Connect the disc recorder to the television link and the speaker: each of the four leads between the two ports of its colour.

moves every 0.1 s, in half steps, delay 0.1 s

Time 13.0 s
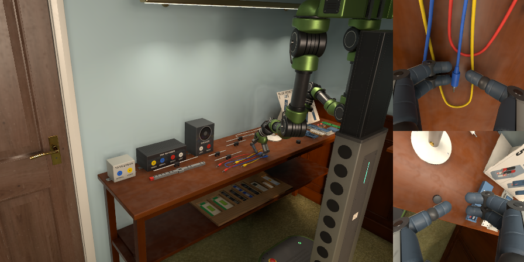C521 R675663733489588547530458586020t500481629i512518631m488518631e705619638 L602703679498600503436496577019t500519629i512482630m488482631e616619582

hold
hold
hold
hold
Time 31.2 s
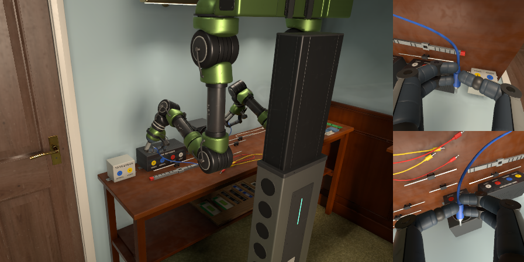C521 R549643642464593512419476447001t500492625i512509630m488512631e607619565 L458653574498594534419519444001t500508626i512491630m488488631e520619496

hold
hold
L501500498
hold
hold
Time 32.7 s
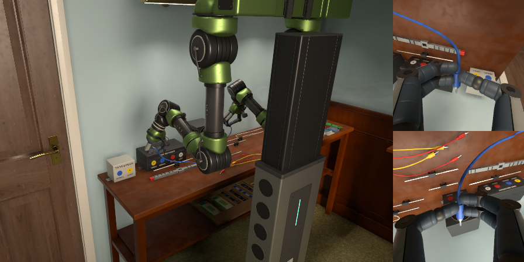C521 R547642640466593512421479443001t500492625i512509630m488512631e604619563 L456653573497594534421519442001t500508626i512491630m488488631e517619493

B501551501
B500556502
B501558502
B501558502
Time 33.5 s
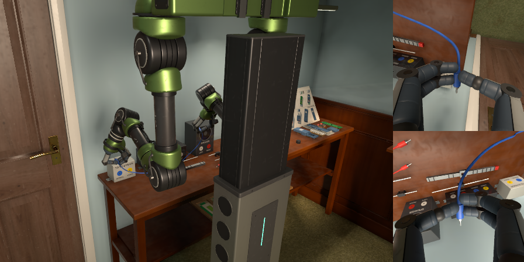C521 R507641612467593512421480442001t500492625i512509630m488512631e567619537 L417653544498594535421520442001t500508626i512491630m488488631e481619466

B500515501
hold
hold
hold
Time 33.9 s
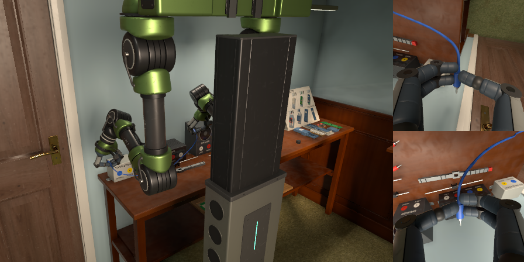C521 R502642609467593512421480442001t500492625i512509630m488512631e560619532 L412653540498594535421520442001t500508626i512491630m488488631e474619461

hold
hold
hold
hold
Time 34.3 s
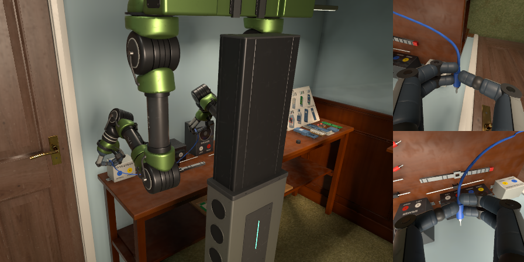C521 R503642609466593512421479442001t500492625i512509630m488512631e560619533 L413653541498594535421520442001t500508626i512491630m488488631e475619462

hold
hold
hold
hold
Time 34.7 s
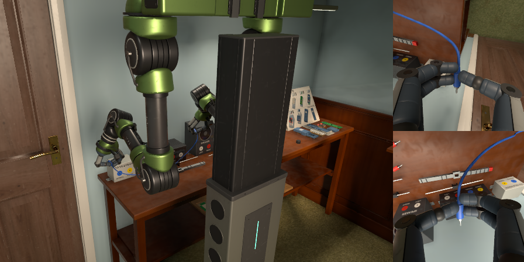C521 R502642609466593512421479442001t500492625i512509630m488512631e560619532 L413653540498594535421520442001t500508626i512491630m488488631e474619462

hold
hold
R500482496509502495500 L504502520495502498500
R501464494518502490500 L511508544490504493500
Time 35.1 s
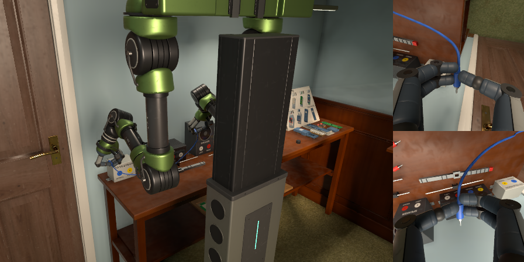C521 R502642609467593512421479442001t500492625i512509630m488512631e560619532 L413653541498594535421520442001t500508626i512491630m488488631e474619462

R501440492530504483500 L520514577483504490500
R502424490539506478500 L526520602476506485500
R501408487547508475500 L530530623470506484500
R502402486549508474500 L531542630468508483500
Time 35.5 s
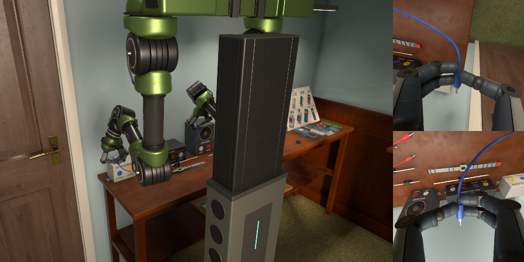C521 R503632608476593529418497442001t500492625i512509630m488512631e561619533 L416656553504597525421518442001t500508626i512491630m488488631e468619472

R502410486546508477500 L525562619472506485500
R504424486537506482500 L514584599476504489500
R503442488528504486500 L501606575484502493500
R502458490522504490500 L492620556489502495500
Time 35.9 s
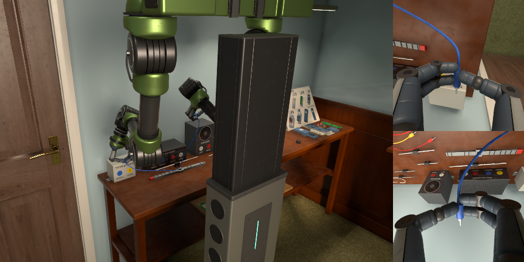C521 R503618607489585551417521448001t500492625i512509630m488512631e560619534 L420667572512599508420515441001t500508626i512491630m488488631e459614495

R501470494516504494500 L488620536
R500480496511502496500 L487608523
R502486496506500496500 L490586513
R502490496505500498500 L493564506
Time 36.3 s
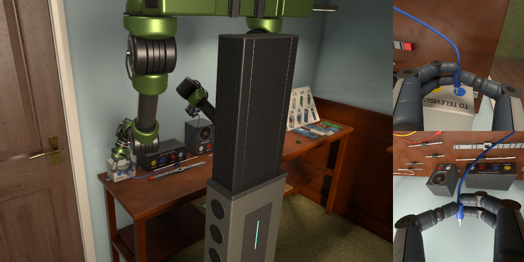C521 R503613607494581559418529451001t500492625i512509630m488512631e559619534 L418686579514599504420514441001t500508626i512491630m488488631e455609507

L497538501
hold
L501506498
hold
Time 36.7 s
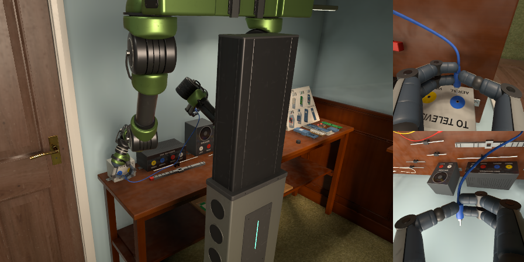C521 R503612606494580560418530452001t500492625i512509630m488512631e559619534 L417693579514599505420514441001t500508626i512491630m488488631e453607511

hold
hold
L498498499
L495498502498502499500
L491498505496504498500
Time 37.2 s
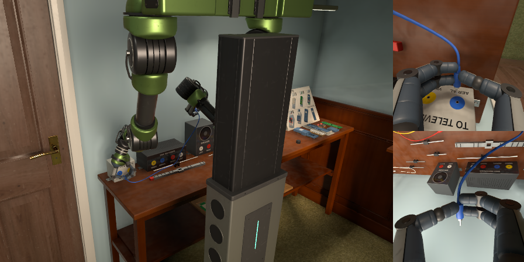C521 R503612606494580560418530452001t500492625i512509630m488512631e559619534 L417693580514599505420514441001t500508626i512491630m488488631e453607511

L488500508496506498500
L488500508495506498500
L488500508
L490498508
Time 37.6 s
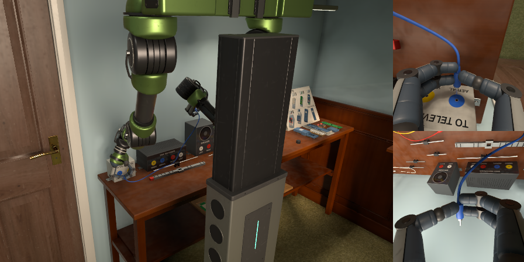C521 R503612606494580560418530452001t500492625i512509630m488512631e559619534 L415693581516599502419514443001t500508626i512491630m488488631e451604515

L490498507
L492498507500502500500
L492498507
L491498509
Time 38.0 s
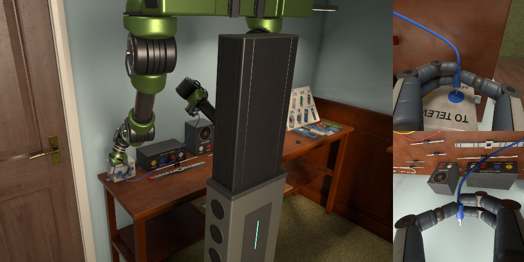C521 R503612606494580560418530452001t500492625i512509630m488512631e559619534 L413693582516599501418514444001t500508626i512491630m488488631e450602518

L491498509502500501500
L492498512504500502500
L501498498500500500500
hold
